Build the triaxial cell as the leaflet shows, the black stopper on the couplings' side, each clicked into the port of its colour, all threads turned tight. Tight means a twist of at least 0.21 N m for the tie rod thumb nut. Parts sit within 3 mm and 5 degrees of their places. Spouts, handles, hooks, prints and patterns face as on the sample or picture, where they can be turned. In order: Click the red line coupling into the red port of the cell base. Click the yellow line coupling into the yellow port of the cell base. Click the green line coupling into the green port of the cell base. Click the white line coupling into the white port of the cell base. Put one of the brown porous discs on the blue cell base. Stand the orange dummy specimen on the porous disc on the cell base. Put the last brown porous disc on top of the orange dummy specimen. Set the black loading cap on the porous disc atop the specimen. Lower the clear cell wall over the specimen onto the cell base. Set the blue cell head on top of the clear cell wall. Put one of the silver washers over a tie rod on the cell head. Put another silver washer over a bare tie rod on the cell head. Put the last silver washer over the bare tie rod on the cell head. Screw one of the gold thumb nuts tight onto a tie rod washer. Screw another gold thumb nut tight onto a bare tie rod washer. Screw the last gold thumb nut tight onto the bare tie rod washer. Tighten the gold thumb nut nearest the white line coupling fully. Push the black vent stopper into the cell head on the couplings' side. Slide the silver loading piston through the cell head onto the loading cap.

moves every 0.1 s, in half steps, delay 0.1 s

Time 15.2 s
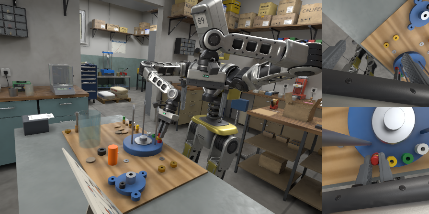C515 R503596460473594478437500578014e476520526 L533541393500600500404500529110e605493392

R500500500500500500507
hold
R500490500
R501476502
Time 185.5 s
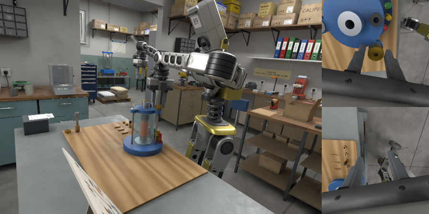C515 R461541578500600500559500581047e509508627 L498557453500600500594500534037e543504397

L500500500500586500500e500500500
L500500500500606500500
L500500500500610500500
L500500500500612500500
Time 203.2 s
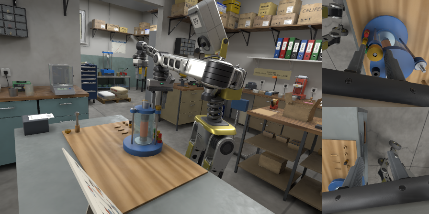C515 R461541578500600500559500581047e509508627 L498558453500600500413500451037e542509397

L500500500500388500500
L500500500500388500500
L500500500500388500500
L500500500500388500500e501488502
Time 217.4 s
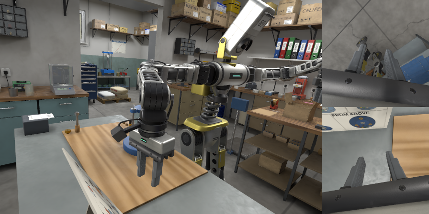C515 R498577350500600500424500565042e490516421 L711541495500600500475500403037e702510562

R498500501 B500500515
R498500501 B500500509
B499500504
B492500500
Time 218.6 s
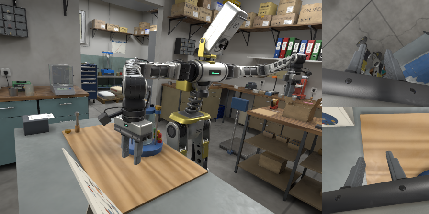C515 R477577378500600500423500563042e467516448 L686541527500600500477500403037e676510594

B465500500
B479500500
B493500498
B500500491
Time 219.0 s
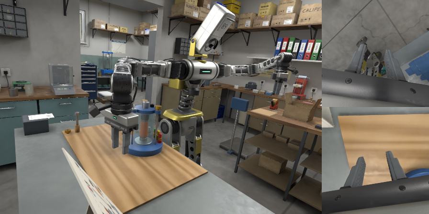C515 R470577386500600500423500564042e460516457 L679541535500600500477500403037e669510602

B502500480
R498500501500502500500 B501500468
R495500503 L497498499 B500500456
B499500445
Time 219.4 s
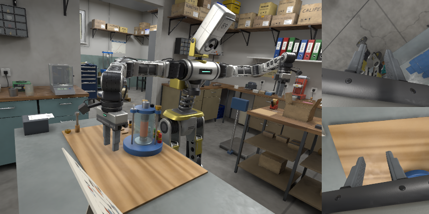C515 R456577393500600500429500571042e452516465 L677541523500600500468500405037e673510591

R497500499 B499500437
R498500501 L499500498500502500500 B500500430
R498500501 Le499492498 B500500426
B500500423
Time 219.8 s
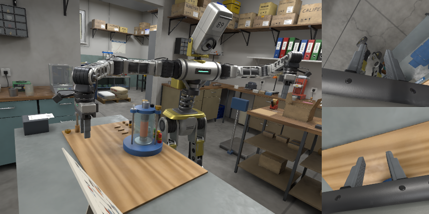C515 R424577415500600500445500584042e435517486 L668541497500600500449500414037e678510564

B500500423
B500500424
B500500428
B500500434
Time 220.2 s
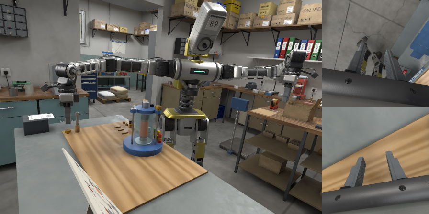C515 R396577447500600500466500594042e423517513 L651541471500600500431500428037e677509534

B500500442
B500500452
R502500499 L503500501 B500500462
B500500474
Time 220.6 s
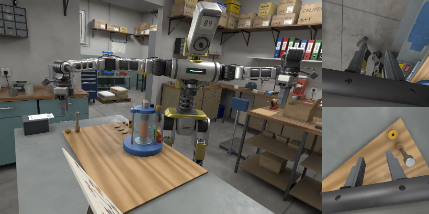C515 R381577471500600500480500598042e418517533 L638541456500600500421500439037e672509515

R502500496 L501500502500498500500 B500500487
L501500502
L503500501
hold
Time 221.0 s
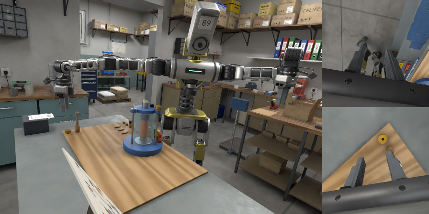C515 R380577474500600500482500598042e418517535 L636541455500600500420500440037e671509513

R500500500
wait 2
R499508503
R499518505
R499536510500502500500
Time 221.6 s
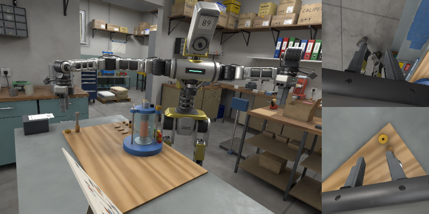C515 R380578474500600500482500598042e418517535 L636541455500600500420500440037e671509513

R499552514
R498568520500502500500
R497578523500502500500
R497572518
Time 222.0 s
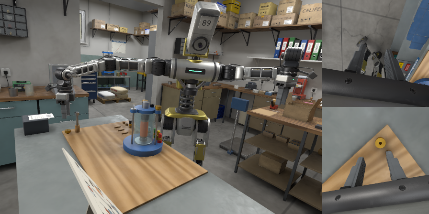C515 R379591478500600500484500599042e418518536 L636541455500600500420500440037e671509513

R498560513498502501500
R500542507
R499526503
hold
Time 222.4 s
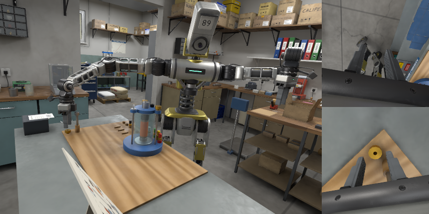C515 R379602480500600500485500599042e418519534 L636541455500600500420500440037e671509513

R500502500
hold
hold
R500514500
R500528500
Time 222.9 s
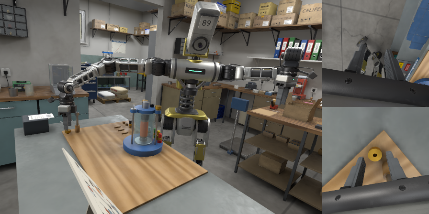C515 R379603480500600500485500599042e418520534 L636541455500600500420500440037e671509513

R500532500502500499500
R499524498
R500514500
R500504500
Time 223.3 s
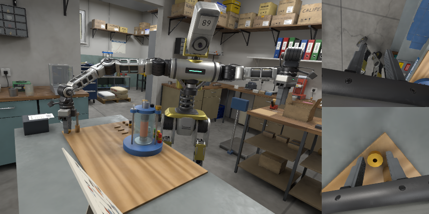C515 R379609480500600500485500599042e418521531 L636541455500600500420500440037e671509513

hold
R500500500500500500478
R500500500
hold
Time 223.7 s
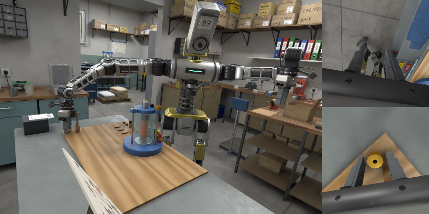C515 R379609480500600500485500599029e418521531 L636541455500600500420500440037e671509513

hold
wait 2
R500488500
R500474500
R500454500
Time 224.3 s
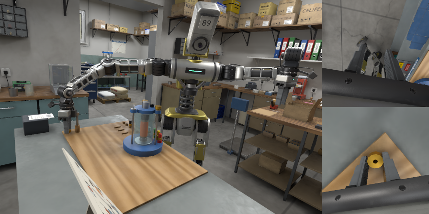C515 R379608480500600500485499599029e418521532 L636541455500600500420500440037e671509513

R502432499
R503412498
R508398498500496500500
R524398493499488498500
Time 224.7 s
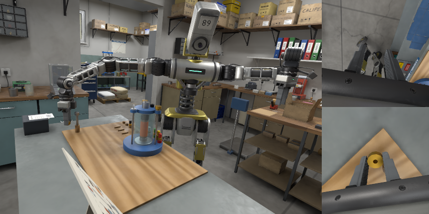C515 R379592480500600500485500599029e418517539 L636541455500600500420500440037e671509513

R540404486500480500500
R558422481500472500500
R569438476502466499500
R576454475502462499500
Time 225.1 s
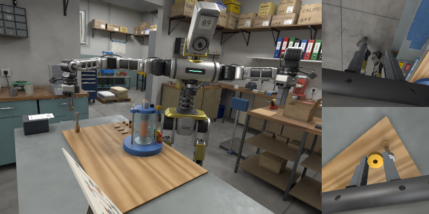C515 R389573477500600500468500595029e418515543 L636541455500600500420500440037e671509513

R579464473500462500500
R579468473499462498500
R577468474499462498500
R577468474502462499500
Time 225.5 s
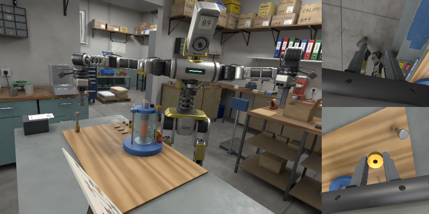C515 R406565471500600500443500582029e418515542 L636541455500600500420500440037e671509513

R577468474500462500500
R577470474499462498500
R577468474499462498500
R577468474500462500500
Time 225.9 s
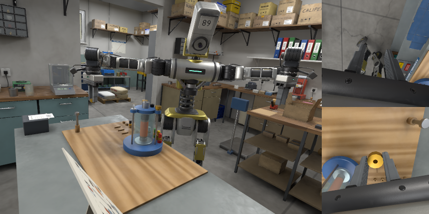C515 R422558466500600500422500562029e418515536 L636541455500600500420500440037e671509513

R577468474500462500500
R577468474502462499500e507490452 Le498500501
R577468474502462499500
R577468474500462500500
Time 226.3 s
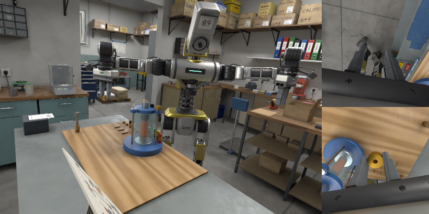C515 R439551460500600500407500538029e419514525 L636541455500600500420500440037e671509513

R577470474500462500500
R576468475500462500500
R576468475499462498500
R574470476499464498500e525482447
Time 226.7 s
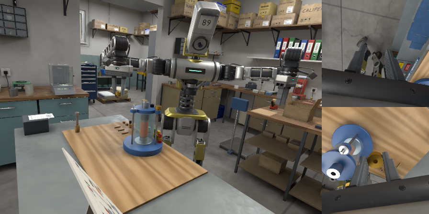C515 R456544454500600500400500510029e423512513 L636541455500600500420500440037e671509513

R568472477500468500500
R552486482500474500500
R537504488500482500500
R519518494500490500500
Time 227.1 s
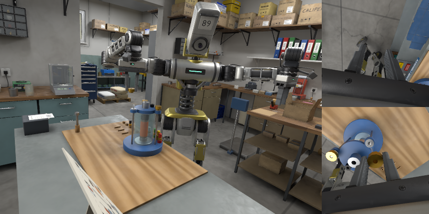C515 R469540450500600500401500488029e428509504 L636541454500600500420500440037e671510513

R508522498
R502516499
hold
hold
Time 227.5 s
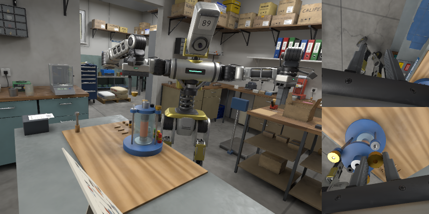C515 R471544449500600500401500485029e428511504 L636541455500600500420500440037e671510513

hold
R500510500
R500524500
R500536500
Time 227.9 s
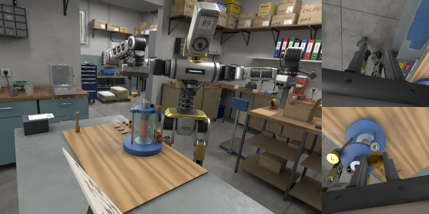C515 R471546449500600500401500485029e428511504 L636541455500600500420500440037e671510513

R499538498
R500532500
R500522500
R500518500
